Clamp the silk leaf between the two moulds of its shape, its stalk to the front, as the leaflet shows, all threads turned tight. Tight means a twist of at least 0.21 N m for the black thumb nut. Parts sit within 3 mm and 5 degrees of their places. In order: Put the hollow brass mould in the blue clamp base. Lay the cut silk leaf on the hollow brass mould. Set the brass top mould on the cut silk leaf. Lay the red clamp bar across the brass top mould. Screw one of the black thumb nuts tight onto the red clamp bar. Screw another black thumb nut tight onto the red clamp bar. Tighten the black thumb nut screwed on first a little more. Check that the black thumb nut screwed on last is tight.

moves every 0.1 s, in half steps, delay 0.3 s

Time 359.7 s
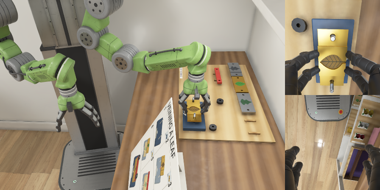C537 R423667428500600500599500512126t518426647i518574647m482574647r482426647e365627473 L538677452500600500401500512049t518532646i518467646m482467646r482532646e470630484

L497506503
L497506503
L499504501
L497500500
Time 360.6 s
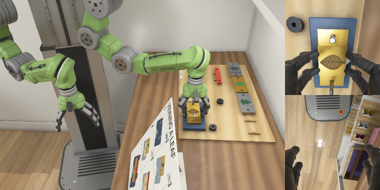C537 R423667428500600500599500512126t518426647i518574647m482574647r482426647e365627473 L538680452500600500401500512049t518532646i518467646m482467646r482532646e470632484

L499496501t500501500i500499500m500499500r500501500
L499486501t500502500i500499500m500499500r500501500
L499476501t500502500i500498500m500498500r500502500
L497480503t500506500i500494500m500494500r500507500
Li500495500m500495500r500506500
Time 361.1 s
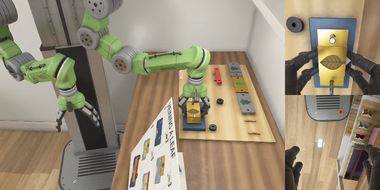C537 R423667428500600500599500512126t518426647i518574647m482574647r482426647e365627473 L538679452500600500401500512054t518535647i518464647m482464647r482535646e470631484

L497496500
hold
L499494501t500497500i500503500m500503500r500497500
L499476501t500491500i500509500m500509500r500491500
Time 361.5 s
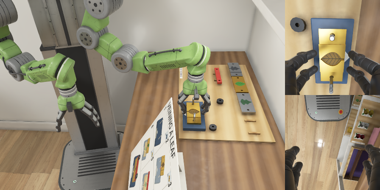C537 R423667428500600500599500512126t518426647i518574647m482574647r482426647e365627473 L538676452500600500401500512063t518540647i518460647m482460647r482540647e470630484

L499456504500502500500t500488500i500512500m500512500r500488500
L499442524500514500500t500488500i500512500m500512500r500488500
L499440550500528500500t500488500i500512500m500512500r500488500
L502458572500542500500t500488500i500512500m500512500r500488500e495492514
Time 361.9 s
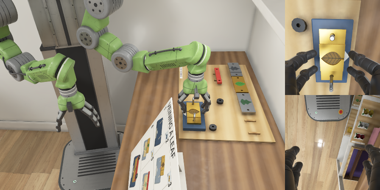C537 R423667428500600500599500512126t518426647i518574647m482574647r482426647e365627473 L538674452500600500401500512059t518537647i518462647m482462647r482538647e470629484

L504482588500554500500t500489500i500512500m500512500r500488500e495508517
L504498593501562501500t500497499i500505499m500505499r500495499
L504502590501564501500t500490496i500515494m500515494r500485494
L502504589503566500500t500498500i500503500m500503500r500497500e495504514
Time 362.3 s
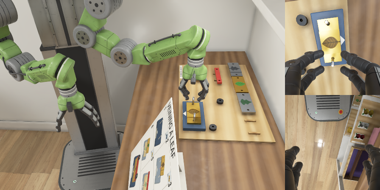C537 R423667428500600500599500512126t518426647i518574647m482574647r482426647e365627473 L538663461500600499405501531028t518521647i518477647m482477647r482523647e469625486

L501504588503566500500t500493498i500509497m500509497r500491497e495498514
L501502588501566499500t500503502i500496503m500496503r500504503e499496513
L502502586500566500500t500498499i500504499m500504499r500496499e504500513
L502502589503566500500t500503502i500496502m500496502r500504502e510500513
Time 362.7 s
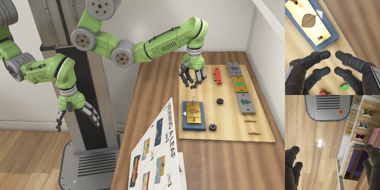C537 R423667428500600500599500512126t518426647i518574647m482574647r482426647e365627473 L540664480500600499429501571006t518512645i518489644m482490644r482511644e468627490

L504504590503562500500m500497501e513500515
L502504589501556499500r500504502e514500517
L502502581501548499500i500498501m500498501e516500518
L501500565503536500500e514498514
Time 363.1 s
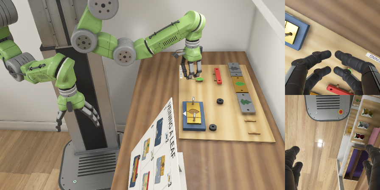C537 R423667428500600500599500512126t518426647i518574647m482574647r482426647e365627473 L541664499500600499472501596005t518512645i518490645m482490645r482510645e469627493

L501500545503522500500e510498510
L499500521501510499500
hold
hold
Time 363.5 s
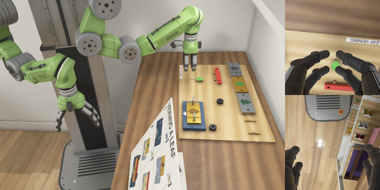C537 R423667428500600500599500512126t518426647i518574647m482574647r482426647e365627473 L542665516499600499507501600011t518514647i518486647m482486647r482514647e472626496

hold
L499498501
L499506501
L500522500e496506499
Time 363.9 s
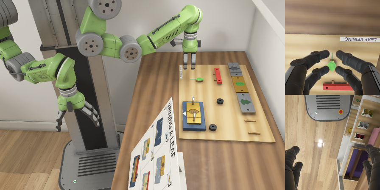C537 R423667428500600500599500512126t518426647i518574647m482574647r482426647e365627473 L542665519500600500512500599011t518514647i518486647m482486647r482514647e473626497

L500540497e494512497
L499554499500498500500
L497558500
L497548500
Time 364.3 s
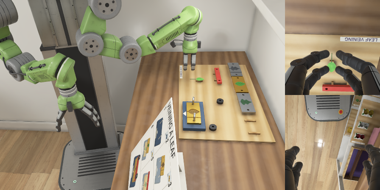C537 R423667428500600500599500512126t518426647i518574647m482574647r482426647e365627473 L542668519500600500511500599011t518514647i518486647m482486647r482514647e472627497

L499538499
L499526499
L497514500
hold
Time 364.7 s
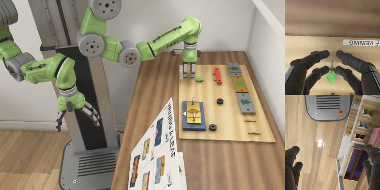C537 R423667428500600500599500512126t518426647i518574647m482574647r482426647e365627473 L542679519499600500510500599011t518514647i518486647m482486647r482514647e471632496

L499500501
hold
hold
hold
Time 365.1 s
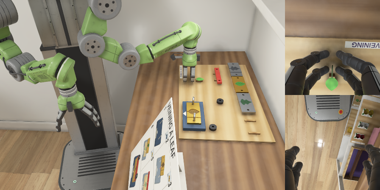C537 R423667428500600500599500512126t518426647i518574647m482574647r482426647e365627473 L542683518500600500511500599011t518514647i518486647m482486647r482514647e470634496

hold
L499498499
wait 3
Lt500495500i500505500m500505500r500495500
hold
Lt500495500i500505500m500505500r500494500
Lt500495500i500505500m500506500r500494500
